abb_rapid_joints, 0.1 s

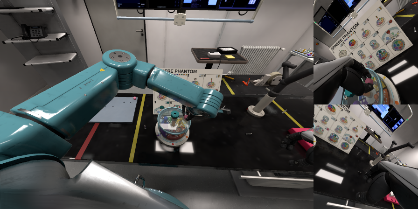R joints 64 84 -62 135 58 -69 56, 393 -326 201, 0 1 -100, 100 0 0, 40, tips 15 19 125, 21 74 125, 4 75 125. L joints 95 7 -104 98 59 -97 124, 463 20 150, 1 0 -100, -85 -52 0, 13, tips 15 -32 124, 24 -58 125, 7 -61 125. Torso joints 453. Base. Head 23 45. Camera 103 32 562, 65 27 -71, 39 -92 0
T_ROB_R: MoveAbsJ [64.2,84.2,-62.3,135.4,58.1,-69.0,56.1], vmax, fine, tool0;
T_ROB_R: g_MoveTo 40.5;
T_ROB_R: Set_thumb [15.2,19.1,124.6];
T_ROB_R: Set_index [21.4,74.4,125.0];
T_ROB_R: Set_middle [3.8,74.6,125.2];
T_ROB_L: MoveAbsJ [94.7,7.0,-103.6,97.5,59.3,-97.0,123.6], vmax, fine, tool0;
T_ROB_L: g_MoveTo 12.5;
T_ROB_L: Set_thumb [14.6,-32.2,124.3];
T_ROB_L: Set_index [24.4,-58.4,125.4];
T_ROB_L: Set_middle [7.0,-61.0,125.0];
Set_torso [452.5];
Set_base [0.0,0.0,0.0];
Set_head [22.9,45.2];

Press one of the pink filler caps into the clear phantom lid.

T_ROB_R: g_MoveTo 40.4;
T_ROB_R: Set_thumb [15.2,19.2,124.6];
T_ROB_R: Set_index [21.4,74.5,125.0];
T_ROB_R: Set_middle [3.9,74.6,125.2];
T_ROB_L: MoveAbsJ [94.2,7.0,-103.9,97.4,58.8,-96.7,123.8], vmax, fine, tool0;
T_ROB_L: g_MoveTo 0.5;
T_ROB_L: Set_thumb [17.7,-47.2,119.3];
T_ROB_L: Set_index [22.5,-50.6,122.6];
T_ROB_L: Set_middle [6.5,-54.1,122.1];
Set_head [23.0,45.2];
